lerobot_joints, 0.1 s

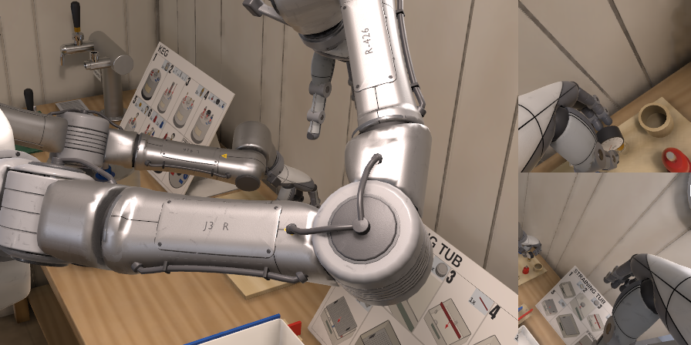R joints 62 86 -16 112 -93 99 -139, 500 -333 538, 0 0 -100, 100 0 0, 104, tips 9 -10 133, 25 112 135, 7 113 135, -11 113 131. L joints 60 12 -58 51 35 -51 39, 821 7 74, 0 0 -100, -96 28 0, 38, tips 14 -24 134, 26 -77 136, 7 -78 135, -11 -43 71. Torso joints 766. Base. Camera -288 -939 980, 63 61 -48, 70 -71 3
{"right_j1.pos": 62.4, "right_j2.pos": 85.6, "right_j3.pos": -16.3, "right_j4.pos": 112.1, "right_j5.pos": -93.0, "right_j6.pos": 99.0, "right_j7.pos": -139.3, "right_grip.pos": 100, "right_thumb_x.pos": 8.8, "right_thumb_y.pos": -10.0, "right_thumb_z.pos": 133.1, "right_index_x.pos": 24.9, "right_index_y.pos": 112.2, "right_index_z.pos": 134.9, "right_middle_x.pos": 6.5, "right_middle_y.pos": 112.7, "right_middle_z.pos": 135.3, "right_ring_x.pos": -11.4, "right_ring_y.pos": 113.1, "right_ring_z.pos": 131.3, "left_j1.pos": 60.3, "left_j2.pos": 11.9, "left_j3.pos": -58.4, "left_j4.pos": 51.2, "left_j5.pos": 35.2, "left_j6.pos": -50.9, "left_j7.pos": 39.0, "left_grip.pos": 37, "left_thumb_x.pos": 14.2, "left_thumb_y.pos": -23.8, "left_thumb_z.pos": 134.0, "left_index_x.pos": 26.1, "left_index_y.pos": -77.4, "left_index_z.pos": 135.6, "left_middle_x.pos": 7.0, "left_middle_y.pos": -78.5, "left_middle_z.pos": 135.0, "left_ring_x.pos": -10.5, "left_ring_y.pos": -43.2, "left_ring_z.pos": 70.9, "t1.pos": 765.7, "forward.pos": 0.0, "left.pos": 0.0, "turn_left.pos": 0.0}

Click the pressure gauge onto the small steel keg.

{"right_j1.pos": 62.4, "right_j2.pos": 85.6, "right_j3.pos": -16.2, "right_j4.pos": 112.1, "right_j5.pos": -93.0, "right_j6.pos": 99.0, "right_j7.pos": -139.3, "right_grip.pos": 100, "right_thumb_x.pos": 8.8, "right_thumb_y.pos": -9.9, "right_thumb_z.pos": 133.1, "right_index_x.pos": 24.9, "right_index_y.pos": 112.2, "right_index_z.pos": 134.9, "right_middle_x.pos": 6.5, "right_middle_y.pos": 112.7, "right_middle_z.pos": 135.4, "right_ring_x.pos": -11.4, "right_ring_y.pos": 113.0, "right_ring_z.pos": 131.4, "left_j1.pos": 60.1, "left_j2.pos": 11.7, "left_j3.pos": -58.5, "left_j4.pos": 50.7, "left_j5.pos": 34.9, "left_j6.pos": -50.3, "left_j7.pos": 39.1, "left_grip.pos": 30, "left_thumb_x.pos": 15.0, "left_thumb_y.pos": -26.6, "left_thumb_z.pos": 134.1, "left_index_x.pos": 26.0, "left_index_y.pos": -71.4, "left_index_z.pos": 135.6, "left_middle_x.pos": 7.0, "left_middle_y.pos": -75.3, "left_middle_z.pos": 135.0, "left_ring_x.pos": -10.5, "left_ring_y.pos": -43.4, "left_ring_z.pos": 70.7, "t1.pos": 765.7, "forward.pos": 0.2, "left.pos": 0.1, "turn_left.pos": 0.0}
